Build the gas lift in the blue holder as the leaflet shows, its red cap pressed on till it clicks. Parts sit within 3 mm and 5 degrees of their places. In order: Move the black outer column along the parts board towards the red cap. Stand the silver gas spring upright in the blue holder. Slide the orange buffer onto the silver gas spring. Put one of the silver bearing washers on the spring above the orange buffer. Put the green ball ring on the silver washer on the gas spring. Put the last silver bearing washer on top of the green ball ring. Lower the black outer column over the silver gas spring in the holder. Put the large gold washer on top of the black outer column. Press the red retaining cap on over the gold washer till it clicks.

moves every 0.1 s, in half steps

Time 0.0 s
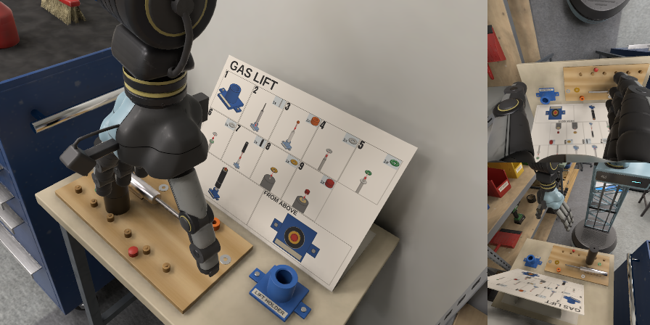C541 R482596337500600500430500571152t500408676i530590678m500590678r470590678e415446290

hold
R493498514497496501500
R481494537492488503500
R467488564487480504500
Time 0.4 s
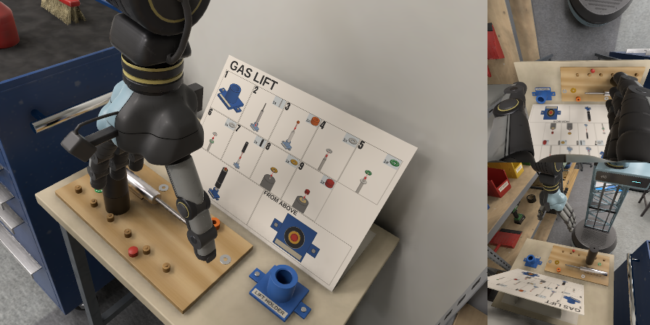C541 R480595342499600496425502567152t500408676i530590678m500590678r470590678e415446292

R457484586482474504500
R451484596479470505500
R449484600478470507500
R449484600479470507500
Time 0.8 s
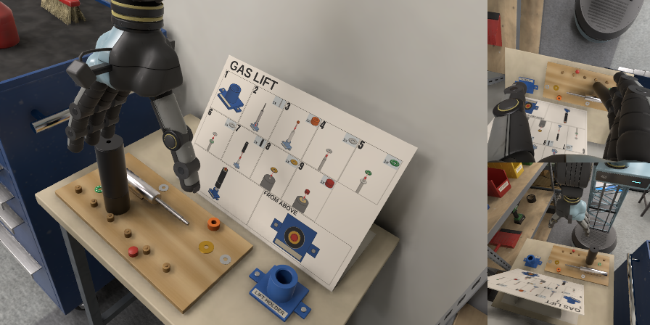C541 R469592363497598480413507548152t500408676i530590678m500590678r470590678e415448307

R449484600479470507500
R449484600479470505500
R450486598479470505500
R453486588481472506500
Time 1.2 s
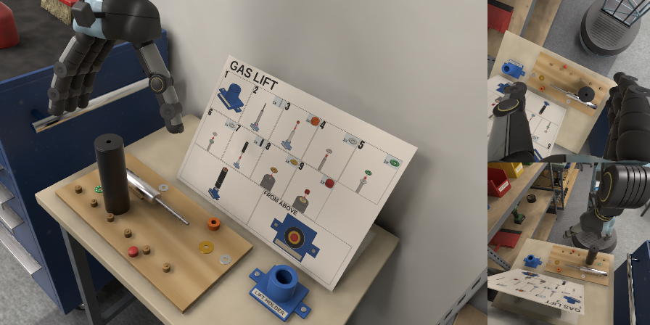C541 R459588384499594465404509525152t500408676i530590678m500590678r470590678e415454324

R461488572484478505500
R473492549489484504500
R484496532493490501500
R491498518496494500500
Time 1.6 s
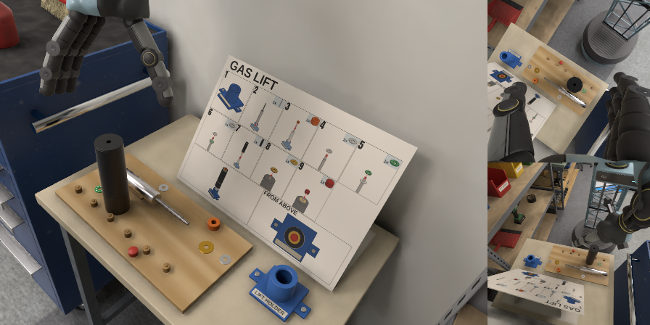C541 R453586394502590457401508514152t500408676i530590678m500590678r470590678e415459334

R495498509
R498498504
hold
hold
R500496500502500501500t500502500i500498500m500498500r500498500
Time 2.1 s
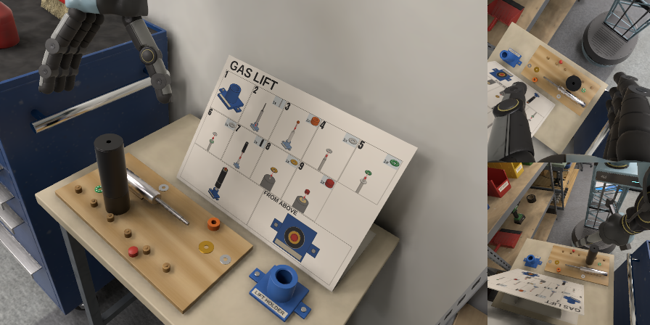C541 R453586395502590457401508513152t500408676i530590678m500590678r470590678e415459336

R499494497506500501500t500505500i500495500m500495500r500495500
R498500495511500501500t500508500i500492500m500492500r500492500
R496510494513500500500t500510500i500490500m500490500r500490500
R496518496513500500500t500510499i500490499m500490499r500490499
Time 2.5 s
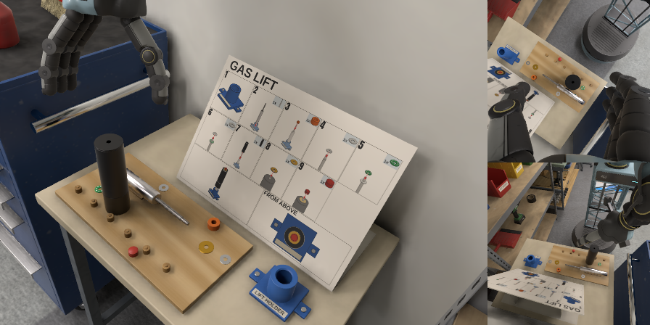C541 R452587394501593463401507514143t500416676i530582679m500582679r470582679e414457332

R497520496515500501500t500509499i500489499m500489499r500489499
R497520496515500501500t500507500i500489500m500489500r500489500
R496520494515502501500t500506500i500489500m500489500r500489500
R496520494515502501500t500506500i500489500m500489500r500489500
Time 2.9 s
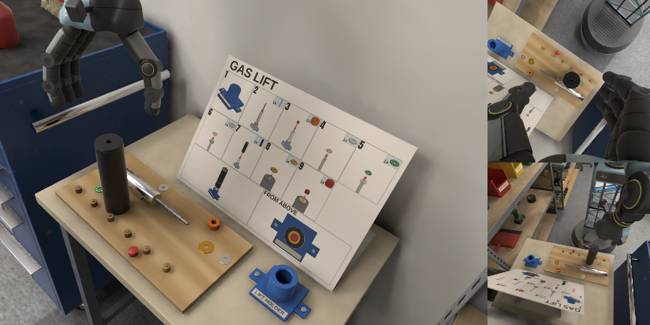C541 R452591393501596473401505515120t500425676i530568678m500568678r470568678e415455327

R496520494515500501500t500507500i500489500m500489500r500489500
R496522494515500501500t500508499i500489500m500489500r500489500
R496522496515502501500t500509499i500489500m500489500r500489500
R496520494515502501500t500510500i500488500m500488500r500488500
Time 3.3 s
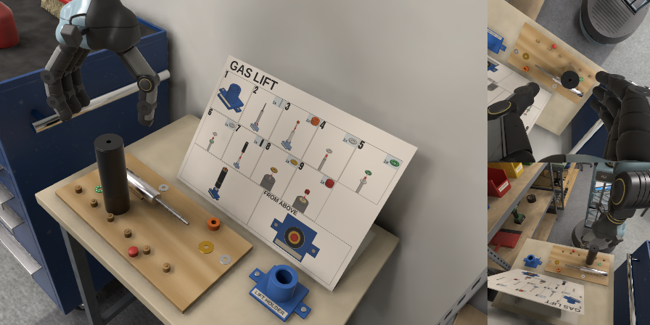C541 R451596392500599484401503516098t500433676i530555678m500555678r470555678e415453323

R496518494515500501500t500510500i500489500m500489500r500489500
R498520495515500501500t500510500i500495500m500495500r500495500
R496522494515500501500t500511500i500496500m500496500r500496500
R497520496513500500500t500510500
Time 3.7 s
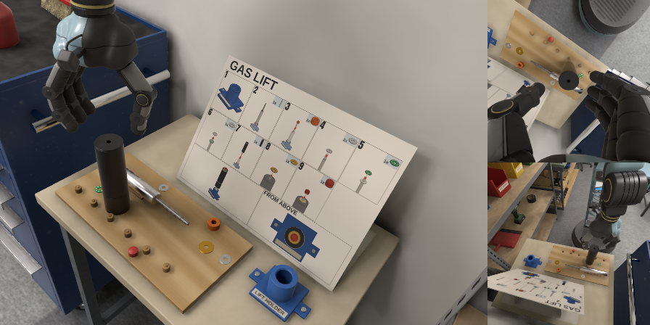C541 R450601391500600495401501517079t500444676i530546678m500546678r470546678e417453318

R497518496511500501500t500510500
R499516497t500505500i500496500m500496500r500496500
R499512497t500501500i500499500m500499500r500499500
Rt500502500
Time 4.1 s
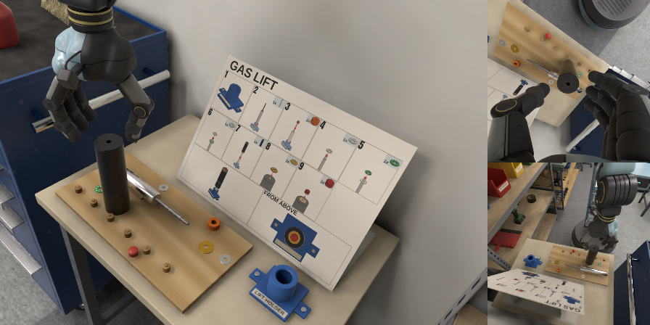C541 R450604391499600500401499517068t500452676i530543678m500543678r470543678e418453316

R499502502t500507500i500497500m500497500r500497500
Rt500514498i500493499m500493499r500493499
Rt500501500i500501500m500501500r500501500
Ri500503500m500503500r500503500
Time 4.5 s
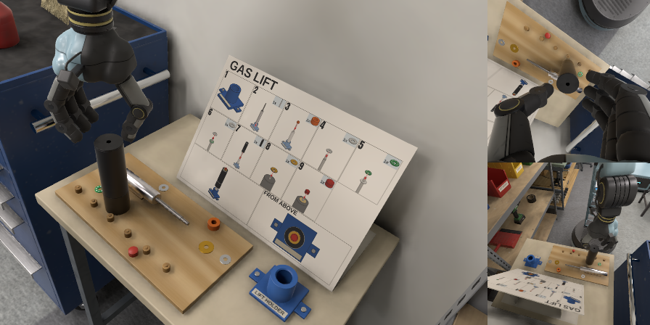C541 R450605391499600500401499517056t500460675i530539678m500539678r470539678e418453317

hold
hold
hold
R500528500
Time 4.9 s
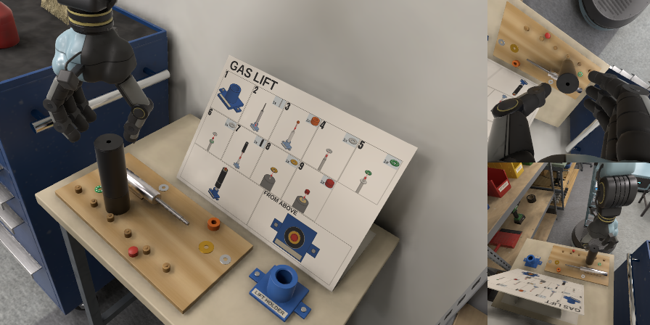C541 R450605391499600500401499517065t500455676i530543678m500543678r470543678e418453317

R500556500501502498500
R500562500
R498546499
R499528497
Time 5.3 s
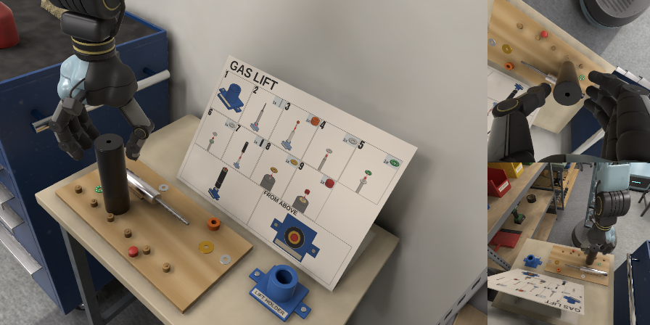C541 R450616391500600500402500517066t500455676i530543678m500543678r470543678e422459322

R501516498
R500508500
hold
hold
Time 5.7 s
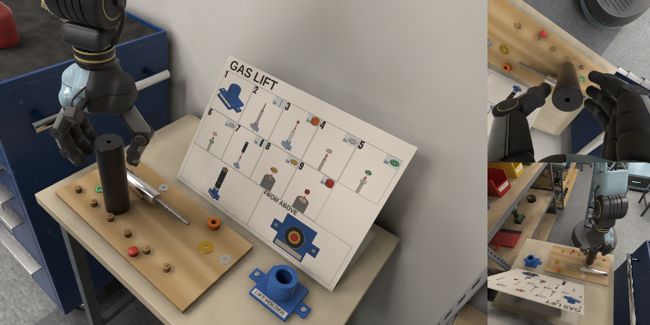C541 R450618391500600500402500517066t500455676i530543678m500543678r470543678e423460323

Rt500502500i500498500m500498500r500498500
Rt500505500i500495500m500495500r500495500
hold
Rt500505500i500495500m500495500r500495500
Rt500505500i500495500m500495500r500495500
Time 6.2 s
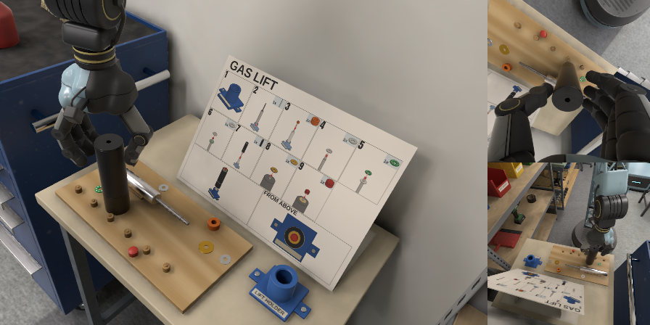C541 R450618391500600500402500517056t500459676i530538678m500538678r470538678e423460323

Rt500505500i500495500m500495500r500495500
Rt500505500i500495500m500495500r500495500
Rt500501500i500495500m500495500r500495500
Ri500495500m500495500r500495500
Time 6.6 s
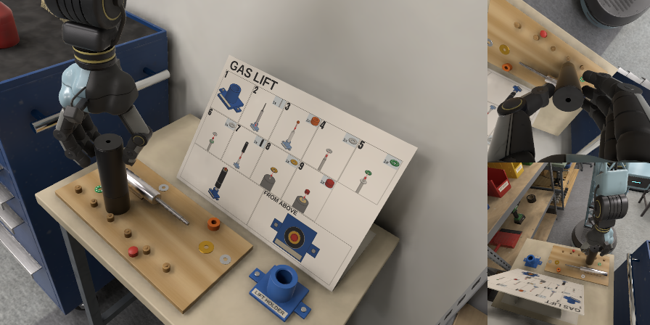C541 R450618391500600500402500517048t500462676i530532678m500533678r470532678e423460323

Ri500495500m500500501r500495500
Ri500495500m500501500r500495500
Ri500495500r500495500
Ri500495500r500495500
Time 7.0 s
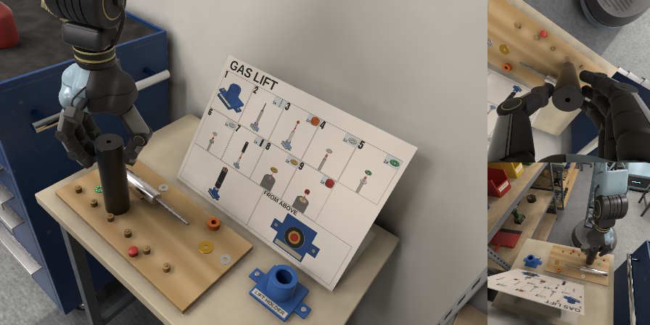C541 R450618391500600500402500517049t500461676i530527678m500533678r470527678e423460323

Ri500495500r500495500
Ri500495500r500495500
Ri500495500r500495500
Ri500495500r500495500
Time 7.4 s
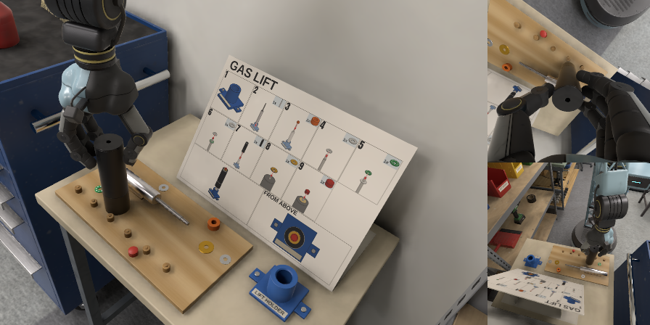C541 R450618391500600500402500517049t500461676i530522678m500534678r470522678e423460323

Ri500495500r500495500
Ri500495500r500495500
Ri500495500r500495500
Ri500495500r500495500
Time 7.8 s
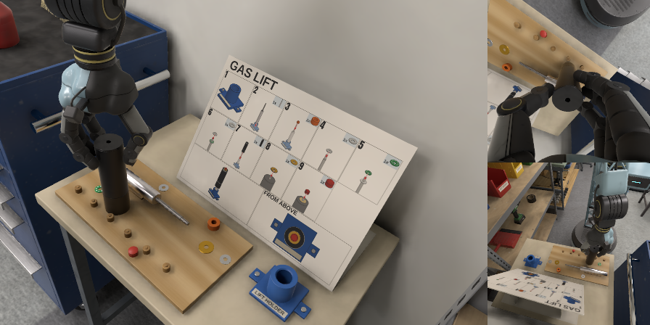C541 R450618391500600500402500517049t500461676i530516678m500534678r470515678e423460323

Ri500495500r500495500
Ri500501500r500495500
Rt500505499i500498499m500498499r500499499
Rt500513497i500494498m500494499r500496498
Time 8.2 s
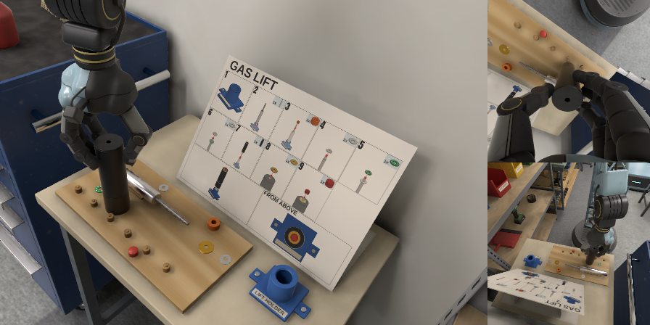C541 R450618391500600500402500517048t500462676i530515678m500533678r470513678e423460323

Rt500517496i500491497m500492498r500494497
hold
Rt500515496i500491497m500491498r500493497
Rr500494498
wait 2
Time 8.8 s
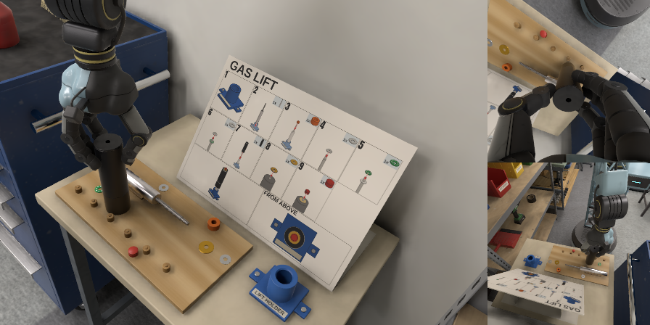C541 R450618391500600500402500517044t500464676i530513678m500532678r470511677e423460323

R504478496
R513460488
R539460468t500517496i500490496m500490498r500494498
R564472449t500519494i500489495m500488497r500493497
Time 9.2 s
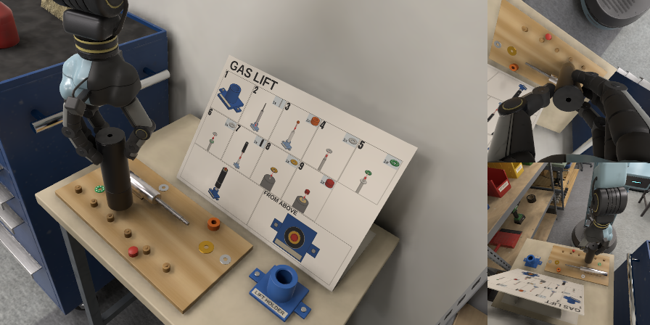C541 R453613388500600500401500517044t500465676i530513678m500532678r470511677e422457318

R578486439t500521494i500488495m500487497r500492497
R573496440
R550516458
R529532479
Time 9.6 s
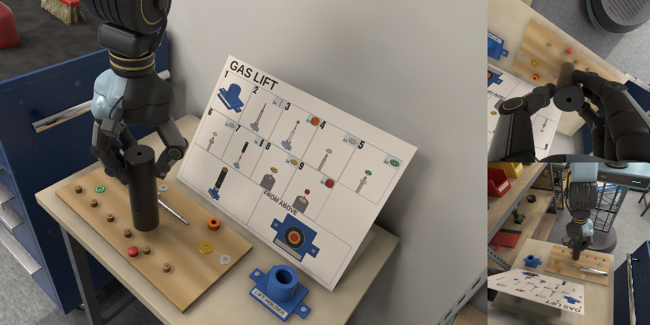C541 R468613376500600500402500517044t500465676i530513678m500532678r470510677e428459309

R513532493
R502522496
R499508497
hold
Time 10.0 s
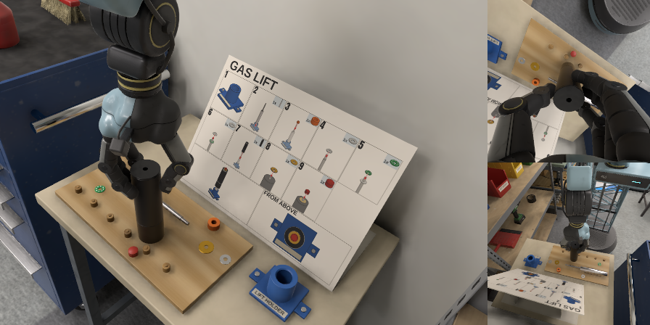C541 R470618375500600500402500517044t500465676i530513678m500532678r470510677e431462310

R499498502
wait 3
Rt500510498i500494498m500493499r500496499
Rt500499500i500499500m500499500r500499500
Ri500501500m500501500r500501500
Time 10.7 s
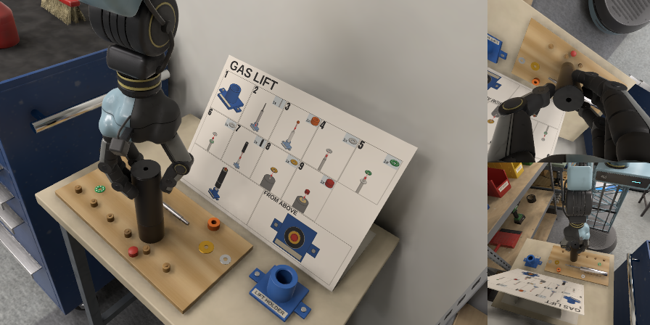C541 R470618375500600500402500517046t500463676i530514678m500533678r470511678e430462310

hold
Rt500500499i500501500m500501500r500502500
Ri500501500m500501500r500502500
Rt500496500i500506500m500505500r500506500
Rt500491500i500513499m500509500r500513500
